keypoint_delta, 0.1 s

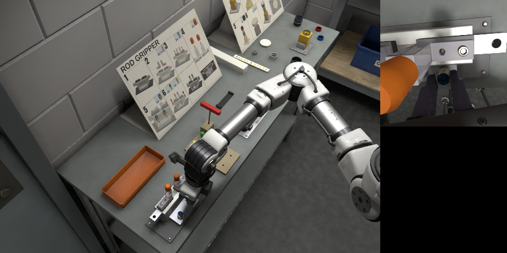R 9 919 451, -8 100 -2, 47 6 88, 20. Base. Camera 1854, 0 78 62, 100 0 0

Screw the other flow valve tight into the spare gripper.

R501500502504500496492500501 B500500500
